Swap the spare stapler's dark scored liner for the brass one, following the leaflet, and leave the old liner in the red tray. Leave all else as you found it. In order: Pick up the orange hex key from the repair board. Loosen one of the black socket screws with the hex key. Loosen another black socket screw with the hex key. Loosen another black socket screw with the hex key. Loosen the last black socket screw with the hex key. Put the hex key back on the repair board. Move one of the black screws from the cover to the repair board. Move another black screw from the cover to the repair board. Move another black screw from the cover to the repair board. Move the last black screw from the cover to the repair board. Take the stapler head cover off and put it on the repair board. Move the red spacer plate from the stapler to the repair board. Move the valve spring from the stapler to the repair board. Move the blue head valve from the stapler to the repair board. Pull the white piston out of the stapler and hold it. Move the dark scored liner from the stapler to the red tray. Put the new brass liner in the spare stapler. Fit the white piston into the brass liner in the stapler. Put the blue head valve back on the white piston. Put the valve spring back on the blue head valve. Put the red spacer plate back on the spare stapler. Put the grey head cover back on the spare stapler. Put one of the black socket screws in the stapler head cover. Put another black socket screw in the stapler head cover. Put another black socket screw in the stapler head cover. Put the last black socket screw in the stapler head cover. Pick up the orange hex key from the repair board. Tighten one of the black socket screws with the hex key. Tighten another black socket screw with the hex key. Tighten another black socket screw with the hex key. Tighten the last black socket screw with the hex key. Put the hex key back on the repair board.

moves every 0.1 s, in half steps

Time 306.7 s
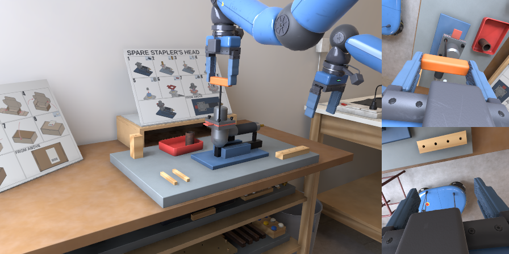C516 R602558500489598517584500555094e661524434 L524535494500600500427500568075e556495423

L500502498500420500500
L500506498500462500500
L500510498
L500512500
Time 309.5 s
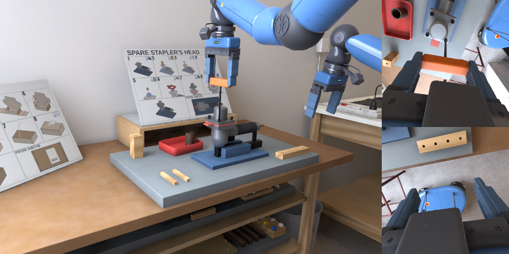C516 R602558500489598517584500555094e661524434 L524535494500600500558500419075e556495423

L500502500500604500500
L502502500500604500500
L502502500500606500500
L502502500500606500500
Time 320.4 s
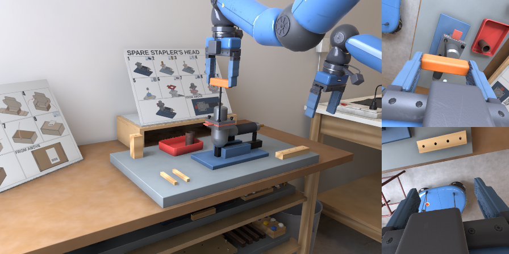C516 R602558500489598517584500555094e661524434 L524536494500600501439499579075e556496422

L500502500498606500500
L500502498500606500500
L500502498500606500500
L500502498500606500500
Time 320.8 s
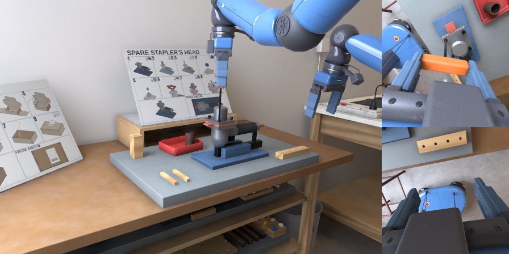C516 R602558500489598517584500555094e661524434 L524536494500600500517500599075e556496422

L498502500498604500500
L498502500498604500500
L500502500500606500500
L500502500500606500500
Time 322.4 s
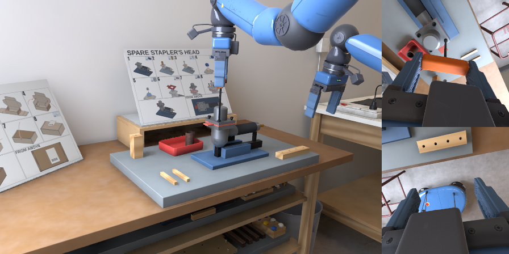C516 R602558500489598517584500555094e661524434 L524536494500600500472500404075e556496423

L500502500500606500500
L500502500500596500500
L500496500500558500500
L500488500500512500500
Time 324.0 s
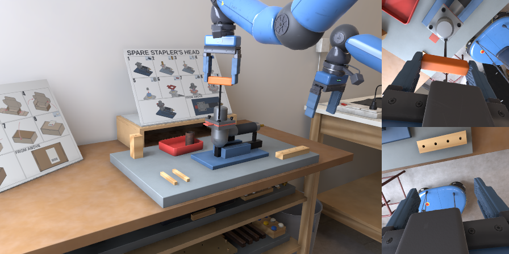C516 R602558500489598517584500555094e661524434 L524534494500600500594500465075e556495423

L500500500500396500500
L502498500502396500500
L502498498502394500500
L502498498500394498500
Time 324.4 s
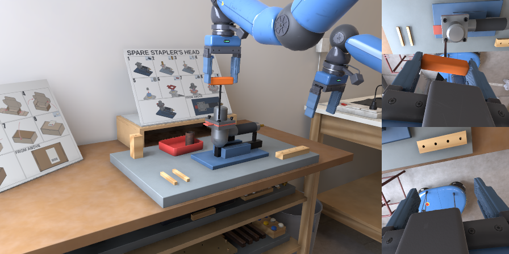C516 R602558500489598517584500555094e661524434 L524534494500600500590500544075e556496423

L500500498500396498500
L500500500500396500500
L502500500500394500500
L502498500500396500500
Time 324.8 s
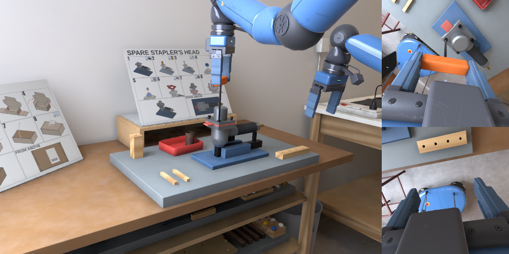C516 R602558500489598517584500555094e661524434 L524534494500600500529500596075e556495423

L500498500500396500500
L500498500500394500500
L502500500500394500500
L502500500500396500500
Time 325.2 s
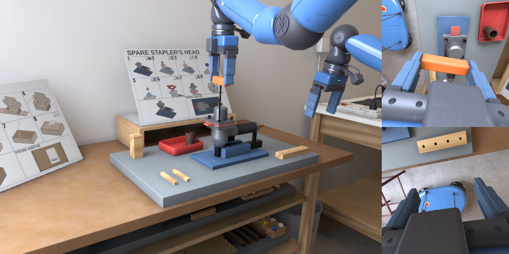C516 R602558500489598517584500555094e661524434 L524534494500600500451500587075e556495423

L500500500500396500500
L500500500500402500500
L500502500500440500500
L500506500
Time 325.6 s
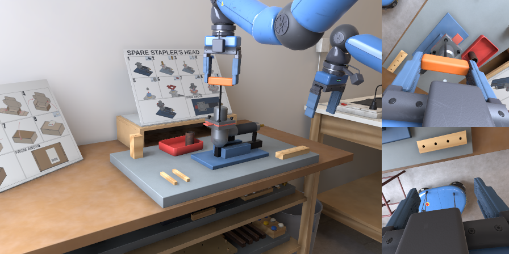C516 R602558500489598517584500555094e661524434 L524535494500600500408500538075e556495423

L500508500
L500508498500500500500
hold
hold
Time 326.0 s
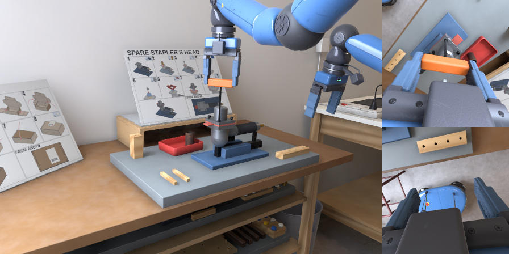C516 R602558500489598517584500555094e661524434 L524536494500600500407500537075e556496423

L502502500500542500500
L502502498500584500500
L500502498500598500500
L500502498500598500500
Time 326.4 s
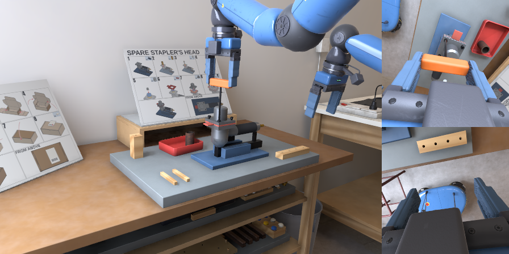C516 R602558500489598517584500555094e661524434 L524536494500600501437500577075e556496422

L500502500498598500500
L500502500498600500500
L500502498500600500500
L500502498500598500500
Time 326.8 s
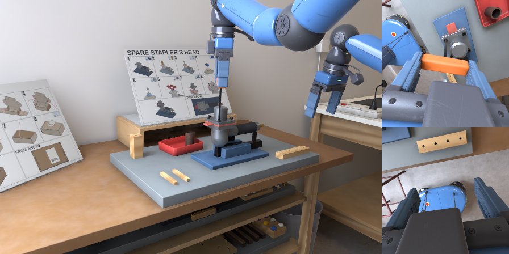C516 R602558500489598517584500555094e661524434 L524536494500600500508500600075e556496422

L500502500500596500500
L500502500498598500500
L500502500500598500500
L500502500500598500500
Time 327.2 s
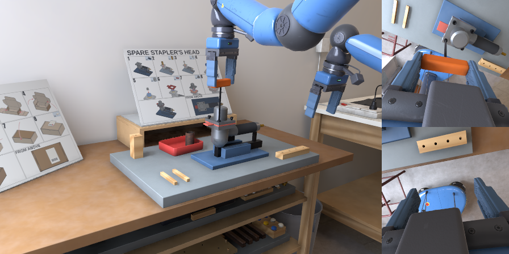C516 R602558500489598517584500555094e661524434 L524536494500600500574500567075e556496422

L500502500500598500500
L500502500500596500500
L500502500500598500500
L500502500500598500500
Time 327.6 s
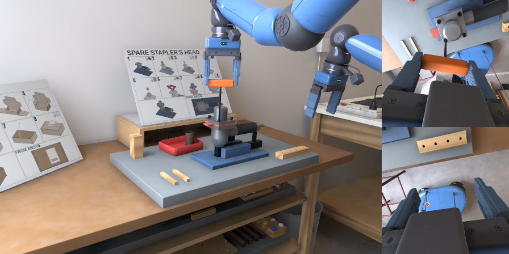C516 R602558500489598517584500555094e661524434 L524536494500600500600500497075e556496422

L500502500500598500500
L500502500500598500500
L500502500500598500500
L500502500500596500500
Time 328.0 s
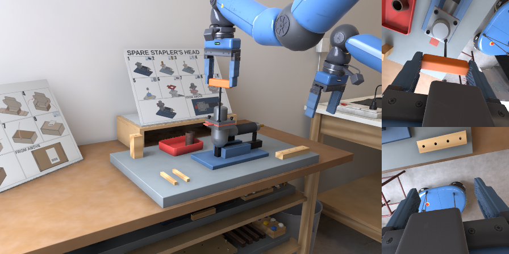C516 R602558500489598517584500555094e661524434 L524536494500600500570500429075e556496422

L500502500500596500500
L500502500500594500500
L502502500500578500500
L502502500500558500500
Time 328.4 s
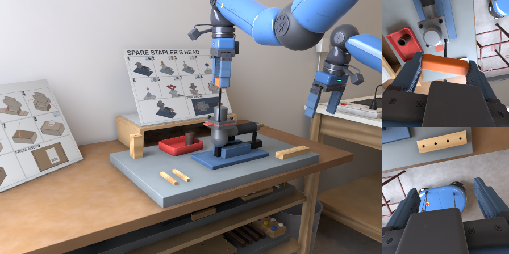C516 R602558500489598517584500555094e661524434 L524536494500600500510500400075e556496423

L502502500500550500500
L500502500500548500500
L500502500500546500500
L500502500500546500500
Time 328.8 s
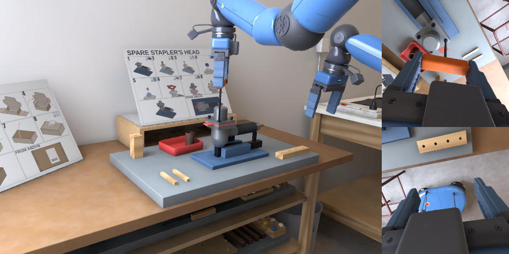C516 R602558500489598517584500555094e661524434 L524536494500600500472500404075e556496423

L500502500500548500500
L500502500500548500500
L500502500500548500500
L500502500500548500500
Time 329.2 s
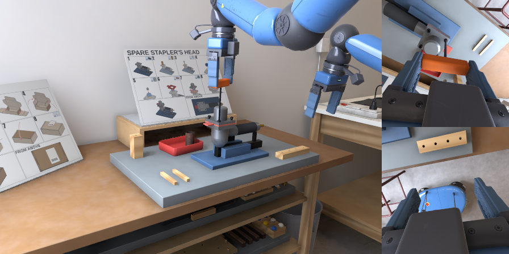C516 R602558500489598517584500555094e661524434 L524536494500600500439500421075e556496423

L502502500500548500500
L502502500500544500500
L500502500500526500500
hold
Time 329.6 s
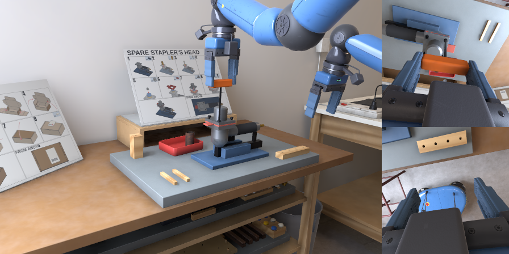C516 R602558500489598517584500555094e661524434 L524536494500600500418500442075e556496423

L500502500500502500500
hold
hold
L500500500500492500500
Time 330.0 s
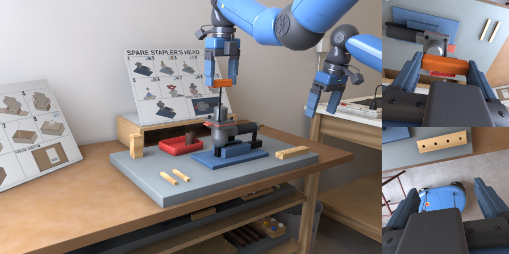C516 R602558500489598517584500555094e661524434 L524536494500600500418500443075e556496423

L500498498500486500500
L500492498
L500488500500490500500
L500488500500454500500
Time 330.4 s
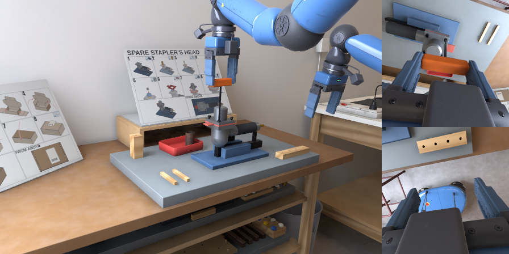C516 R602558500489598517584500555094e661524434 L524535494500600500423500436075e556495423

L502494498500416500500
L500498498500398500500
L500500500500396500500
L500500500500396500500
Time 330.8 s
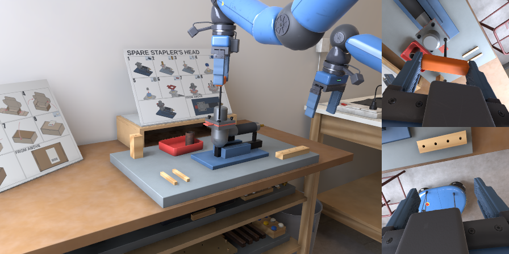C516 R602558500489598517584500555094e661524434 L524534494500600500484500401075e556495423

L500500500500398500500
L500500500500398500500
L500498500500396500500
L500498498500396500500
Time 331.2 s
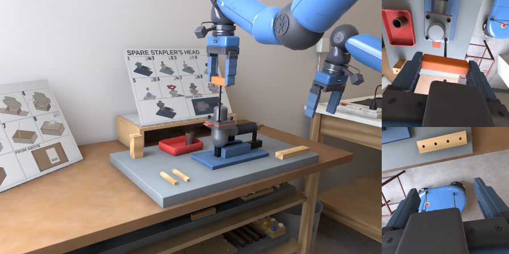C516 R602558500489598517584500555094e661524434 L524535494500600500560500420075e556495423

L500498498500396500500
L500500498500396500500
L500500500502396500500
L500498500502396500500
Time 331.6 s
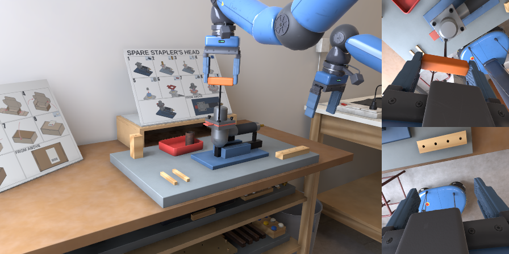C516 R602558500489598517584500555094e661524434 L524535494500600500599500488075e556495423

L500498498500398498500
L502498498500398498500
L502500500500396500500
L502500500500396500500
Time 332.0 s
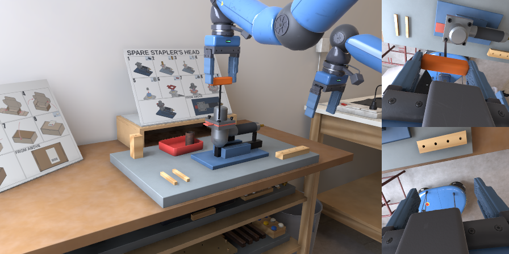C516 R602558500489598517584500555094e661524434 L524535494500600500578500563075e556495423

L502498500500396500500
L500498500500396500500
L500500500500396500500
L500500500500396500500
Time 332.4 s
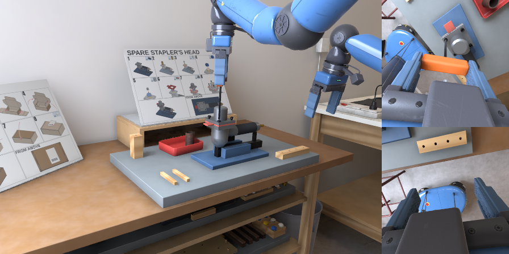C516 R602558500489598517584500555094e661524434 L524535494500600500508500600075e556495423

L502498500502396500500
L502498500502398500500
L500500498500396500500
L500500500500396500500
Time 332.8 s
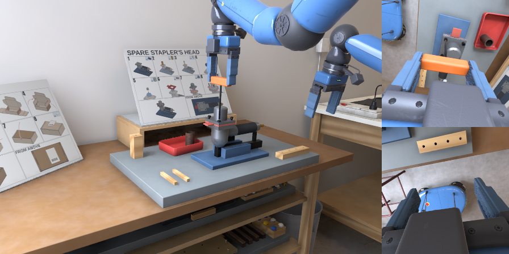C516 R602558500489598517584500555094e661524434 L524535494500600500434500575075e556496423

L500500500500404500500
L500502500500442500500
L500506500500480500500
L502508500
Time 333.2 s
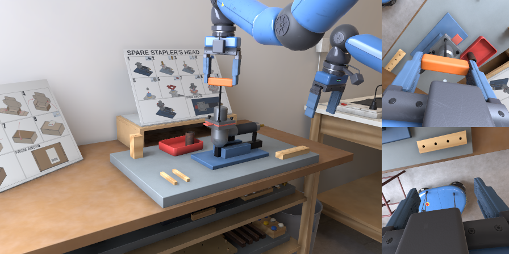C516 R602558500489598517584500555094e661524434 L524535494500600500407500537075e556496423

L502506498
L500504498
hold
hold
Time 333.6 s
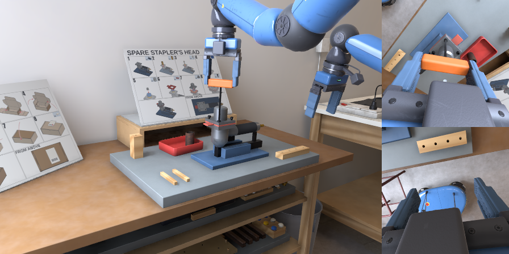C516 R602558500489598517584500555094e661524434 L524536494500600501407500537075e556496422

hold
L500502500498522500500
L500502500498544500500
L500502498500552500500
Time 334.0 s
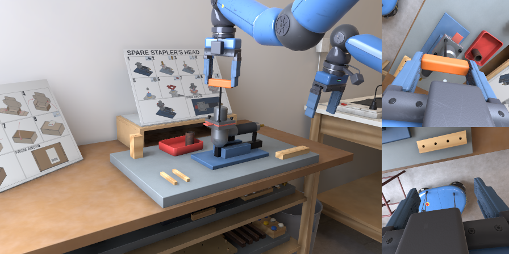C516 R602558500489598517584500555094e661524434 L524536494500600500417500556075e556496423

L500502498500554500500
L500502498500554500500
L500502498500552500500
L500502498500538500500
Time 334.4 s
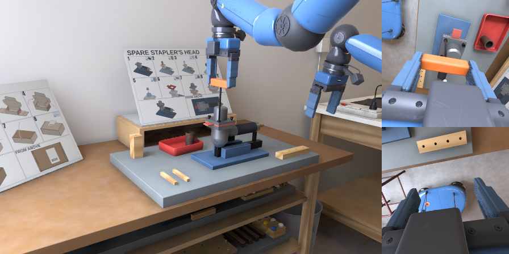C516 R602558500489598517584500555094e661524434 L524536494500600500443500582075e556496422

L500502500500526500500
L500502500500522500500
L500502498500522500500
L500500500500500500500
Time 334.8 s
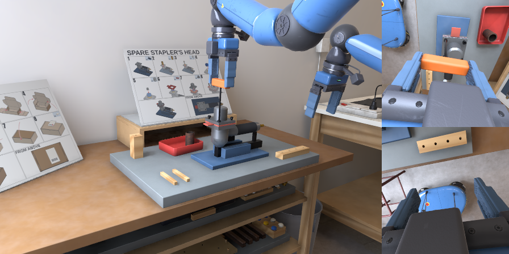C516 R602558500489598517584500555094e661524434 L524536494500600500453500588075e556496422

hold
hold
hold
hold
hold
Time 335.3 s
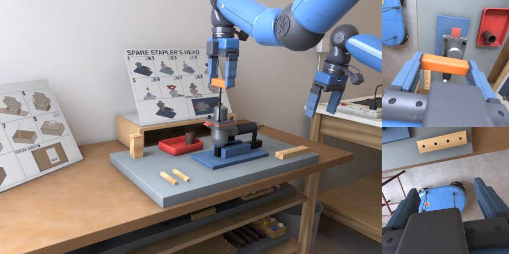C516 R602558500489598517584500555094e661524434 L524536494500600500450500587075e556496422

L500498500500494500500
L500496500500488500500
L500484498
L498472500500494500500
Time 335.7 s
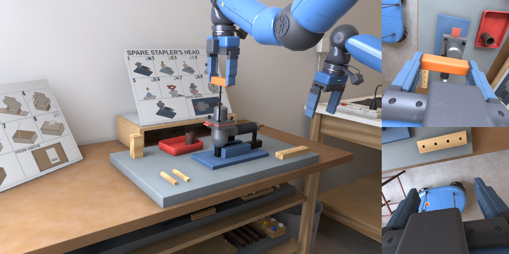C516 R602558500489598517584500555094e661524434 L524534494500600500445500584075e556496423

L485476506500482500500
L471490513500472500500
L468496523500474500500
L473498533500480500500
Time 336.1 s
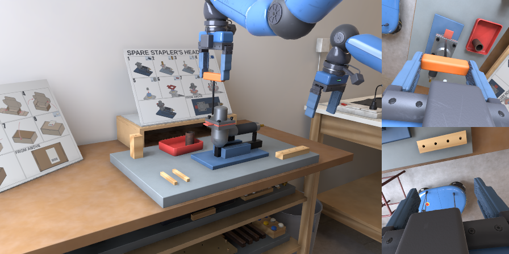C516 R602558500489598517584500555094e661524434 L518532498500600500431500572075e552490426

L484498540
L496498541
L508498539
L518498536
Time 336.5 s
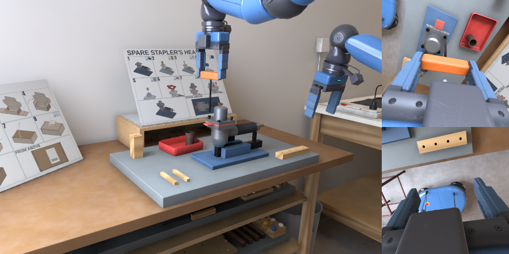C516 R602558500489598517584500555094e661524434 L518532507500600500429500571075e550480433

L527498531
L535498524500498500500
L537500512
L538502502
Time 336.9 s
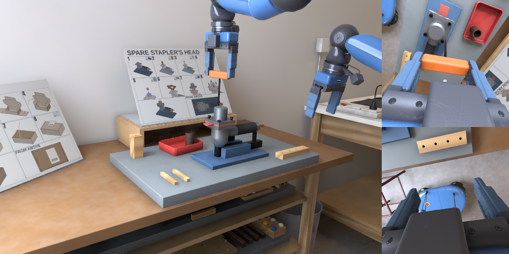C516 R602558500489598517584500555094e661524434 L526532511500600500429500570075e554476437

L524502497
L508500499
hold
hold
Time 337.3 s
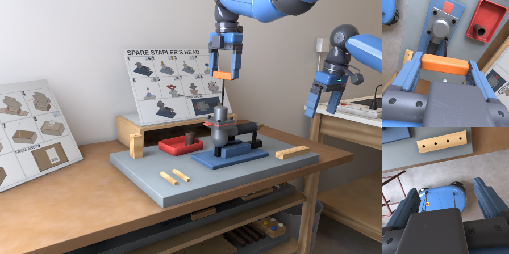C516 R602558500489598517584500555094e661524434 L528532511500600500429500570075e555478436

hold
L500508500
L500516500502500500500
L500514500
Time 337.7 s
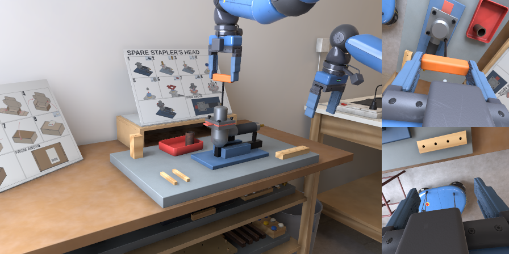C516 R602558500489598517584500555094e661524434 L528535511500600500429500570075e555478436

L500508500
hold
hold
L500502500500546502500
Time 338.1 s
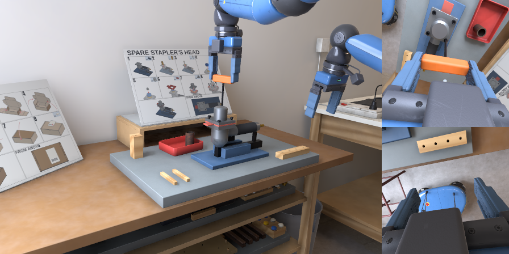C516 R602558500489598517584500555094e661524434 L528535511500600500432500574075e555478436

L500502500500592502500
L500502500500606500500
L500502498500608500500
L500502498500606500500
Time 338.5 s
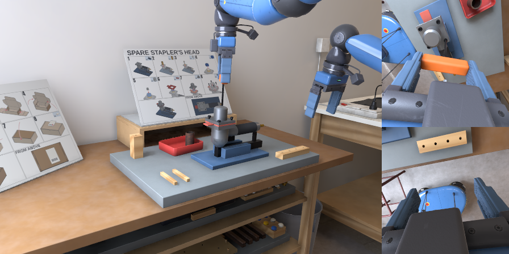C516 R602558500489598517584500555094e661524434 L528535511500600500507500600075e555479436

L500502500500606500500
L500502500500608500500
L500502500500606500500
L498502500500606500500
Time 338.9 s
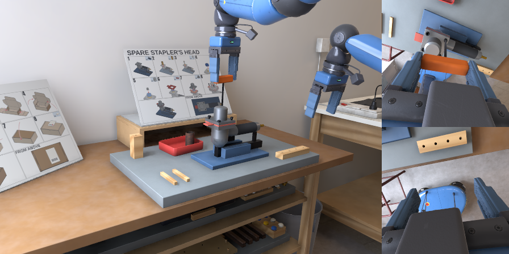C516 R602558500489598517584500555094e661524434 L528535511500600500579500562075e555479436

L498502500500606500500
L500502500500606500500
L500502500500606500500
L500502500500606500500
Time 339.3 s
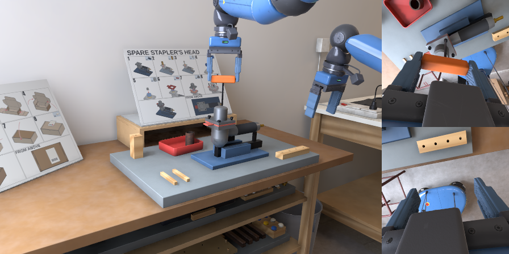C516 R602558500489598517584500555094e661524434 L527535511501600500599499484075e555478436

L500502500500606500500
L500502500500606500500
L500502500500606502500
L500502500500606502500
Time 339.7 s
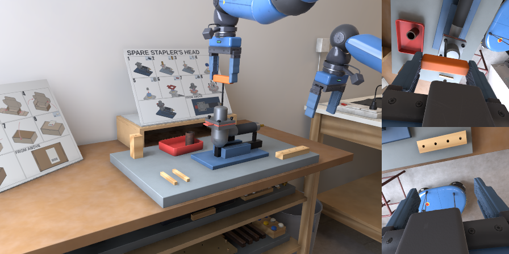C516 R602558500489598517584500555094e661524434 L528535511500600500555500417075e555478436

L500502500500606500500
L500502500500606500500
L500502500500606500500
L500502500500608502500
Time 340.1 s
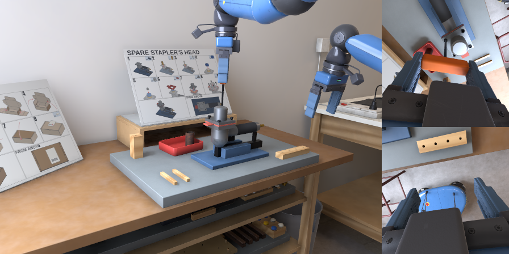C516 R602558500489598517584500555094e661524434 L528535511500600500476500403075e555478436

L500502500500606502500
L500502500500606500500
L500500500500598500500
L500494500500560500500
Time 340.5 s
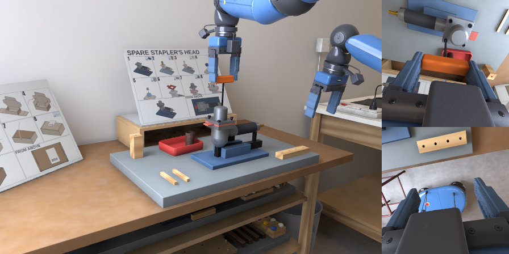C516 R602558500489598517584500555094e661524434 L528535511500600500416500445075e555478436

L500488500500514500500
L500488500500458500500
L500490498500414502500
L500496496500398500500
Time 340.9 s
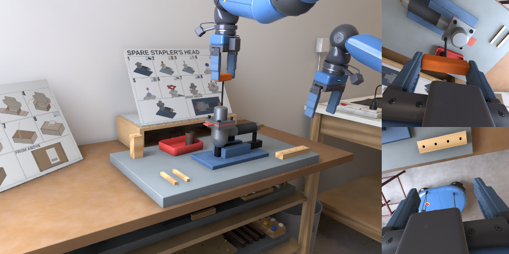C516 R602558500489598517584500555094e661524434 L528534511500600500445500416075e555478436

L500498498500396500500
L500500500500396500500
L500500500500396500500
L500500500500396500500
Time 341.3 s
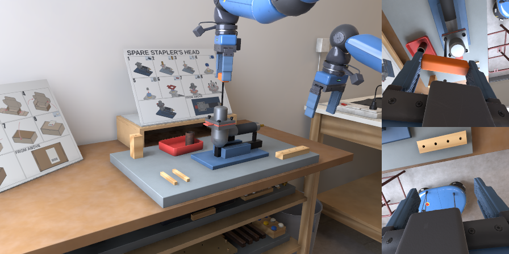C516 R602558500489598517584500555094e661524434 L527534511500600500523500403075e555478436

L500498500500396500500
L500498498500394500500
L502498498500396498500
L502500498500396498500
